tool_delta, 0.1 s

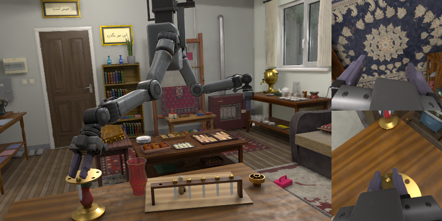R -298 323 798, -18 73 -66, -97 0 26, 27. L 560 345 1880, 0 100 0, -13 0 -99, 94. Base. Camera 1340, -1 17 99, 100 6 0

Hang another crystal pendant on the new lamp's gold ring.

R502485485500499500500 L500500500 B500500500
